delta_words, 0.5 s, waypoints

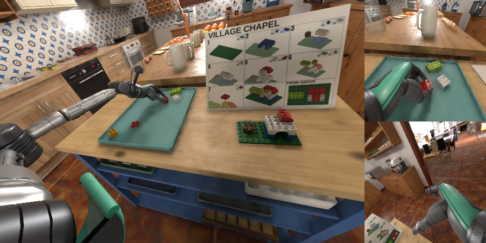R 452 -78 -18, 9 54 84, 99 1 -11, 96, tips 15 -12 123, 21 106 124, 4 106 125, -13 107 122, -28 104 102. L -155 319 592, 63 77 4, 7 0 -100, 14, tips 15 -27 124, 15 -67 125, 7 -43 70, -10 -40 62, -21 -39 56. Base. Head 38 25. Camera 346, -12 63 77, 98 19 0

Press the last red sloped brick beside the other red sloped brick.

R right 0 L right 2 up 6 near 1 close 14t502477493i504523492m500500494r500499496l500499497 B500500500
